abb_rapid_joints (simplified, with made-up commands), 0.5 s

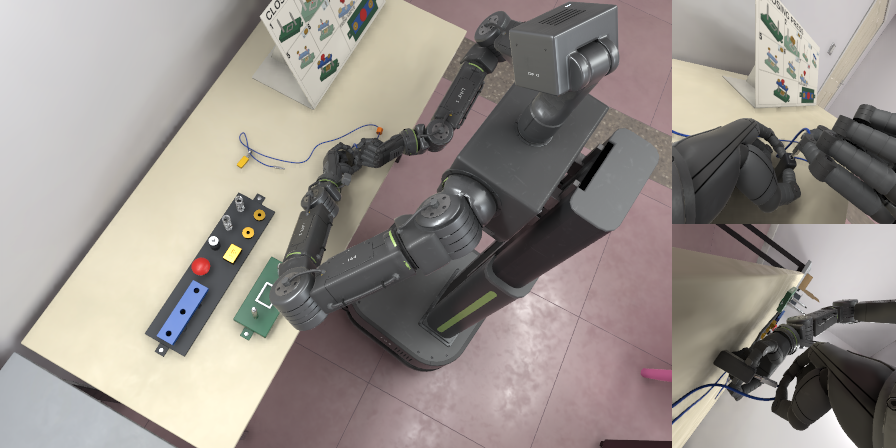R joints 43 38 -106 125 -63 -46 20, 360 43 83, 96 26 -14, -25 96 9, 0, tips 15 33 91, 16 44 92, 6 37 53, -8 36 47, -18 35 43. L joints 44 55 -93 110 3 7 120, 358 33 27, -35 -84 -41, -93 36 5, 7, tips 15 -25 91, 17 -50 93, 5 -38 52, -9 -36 47, -18 -35 43. Torso joints 725. Base. Camera 80 643 1292, 15 -32 -94, -79 -60 8
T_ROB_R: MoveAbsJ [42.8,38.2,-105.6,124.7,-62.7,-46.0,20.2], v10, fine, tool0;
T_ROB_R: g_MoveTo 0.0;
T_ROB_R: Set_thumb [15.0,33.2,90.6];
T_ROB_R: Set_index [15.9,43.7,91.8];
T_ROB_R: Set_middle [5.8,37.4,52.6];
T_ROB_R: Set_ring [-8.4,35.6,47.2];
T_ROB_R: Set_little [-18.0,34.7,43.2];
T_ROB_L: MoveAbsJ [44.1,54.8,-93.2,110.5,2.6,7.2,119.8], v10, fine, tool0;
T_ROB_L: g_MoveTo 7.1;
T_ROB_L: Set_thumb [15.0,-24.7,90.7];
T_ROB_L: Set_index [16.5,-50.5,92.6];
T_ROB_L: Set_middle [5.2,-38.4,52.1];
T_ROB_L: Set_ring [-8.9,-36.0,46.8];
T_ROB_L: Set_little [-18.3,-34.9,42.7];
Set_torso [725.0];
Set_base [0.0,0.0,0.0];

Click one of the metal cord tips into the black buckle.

T_ROB_R: MoveAbsJ [42.8,38.3,-105.6,124.6,-62.9,-45.8,20.4], v10, fine, tool0;
T_ROB_R: g_MoveTo 0.1;
T_ROB_R: Set_thumb [15.2,39.8,86.7];
T_ROB_R: Set_index [16.7,37.0,87.8];
T_ROB_R: Set_middle [5.8,36.9,52.9];
T_ROB_R: Set_ring [-8.5,35.8,46.9];
T_ROB_R: Set_little [-17.7,34.7,43.2];
T_ROB_L: g_MoveTo 0.0;
T_ROB_L: Set_thumb [16.0,-34.6,86.0];
T_ROB_L: Set_index [17.3,-40.4,86.7];
T_ROB_L: Set_middle [5.2,-38.5,52.0];
T_ROB_L: Set_ring [-9.1,-36.2,46.5];
T_ROB_L: Set_little [-18.0,-34.9,42.7];
